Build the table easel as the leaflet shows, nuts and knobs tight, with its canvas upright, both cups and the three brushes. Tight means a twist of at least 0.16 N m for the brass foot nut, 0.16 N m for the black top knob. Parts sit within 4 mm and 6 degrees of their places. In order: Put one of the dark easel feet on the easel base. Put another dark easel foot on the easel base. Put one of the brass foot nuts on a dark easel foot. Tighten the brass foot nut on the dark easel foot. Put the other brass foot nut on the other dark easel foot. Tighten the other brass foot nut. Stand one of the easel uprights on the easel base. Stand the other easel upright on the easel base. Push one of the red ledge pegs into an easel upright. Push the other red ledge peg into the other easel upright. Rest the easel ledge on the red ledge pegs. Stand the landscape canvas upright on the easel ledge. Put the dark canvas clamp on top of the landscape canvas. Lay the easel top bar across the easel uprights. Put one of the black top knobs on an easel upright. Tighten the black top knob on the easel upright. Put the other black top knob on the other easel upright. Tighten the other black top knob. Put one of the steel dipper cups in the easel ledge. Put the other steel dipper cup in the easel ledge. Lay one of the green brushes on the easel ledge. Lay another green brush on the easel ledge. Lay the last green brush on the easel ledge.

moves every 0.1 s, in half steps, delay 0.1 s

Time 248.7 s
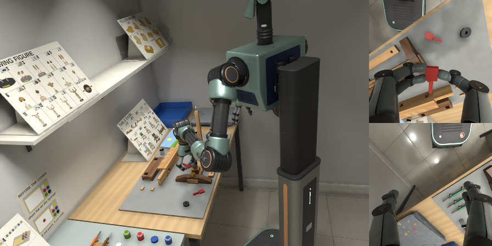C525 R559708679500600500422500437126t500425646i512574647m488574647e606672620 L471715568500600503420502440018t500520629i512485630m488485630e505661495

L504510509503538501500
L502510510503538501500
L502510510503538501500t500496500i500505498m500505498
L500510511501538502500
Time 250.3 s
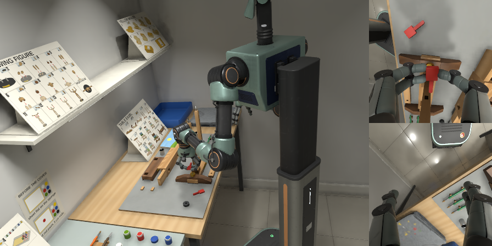C525 R559708679500600500422500437126t500425646i512574647m488574647e606672620 L472723577503600506403501524018t500520630i512486630m488486630e512667506

hold
L506502513500508500500
L508504525500514500500
L509502520
L506498508500504500500
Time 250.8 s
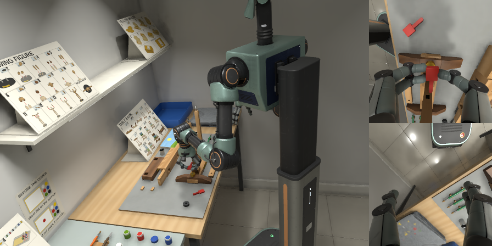C525 R559708679500600500422500437126t500425646i512574647m488574647e606672620 L472723580504600506404502529018t500520630i512486630m488486630e514669510

hold
L501498497
hold
hold
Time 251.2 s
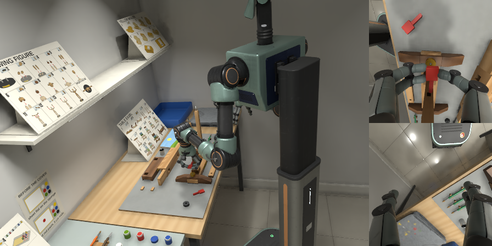C525 R559708679500600500422500437126t500425646i512574647m488574647e607672620 L473723581504600506405502530018t500520630i512486630m488486630e515669511

hold
hold
hold
L499498498
hold
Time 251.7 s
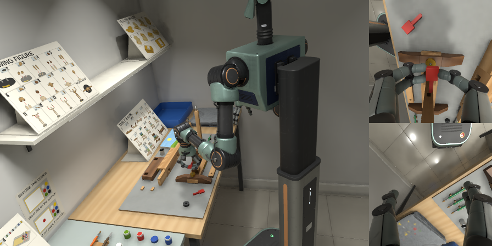C525 R559708679500600500422500437126t500425646i512574647m488574647e607672620 L473723581504600506405502530018t500520630i512486630m488486630e514669511

hold
hold
L505500502502500506500
L511500504505500511500
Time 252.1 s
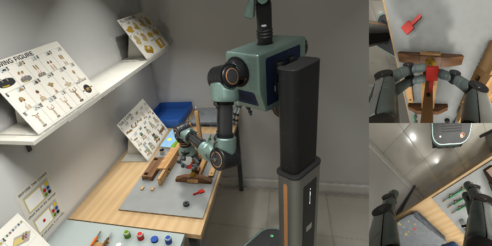C525 R559708679500600500422500437126t500425646i512574647m488574647e607672620 L472723581502600507405500530018t500520630i512486630m488486630e515669511

L511500504t500494497m500503500
hold
hold
hold
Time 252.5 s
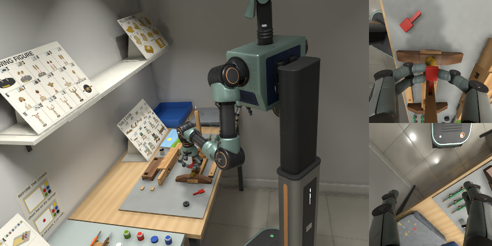C525 R559708679500600500422500437126t500425646i512574647m488574647e607672620 L474724581499600508405496530018t500520630i512485630m488485631e519670511

hold
hold
hold
L504498500t500493496i500506498m500506497
L506496504t500491495i500507497m500507496
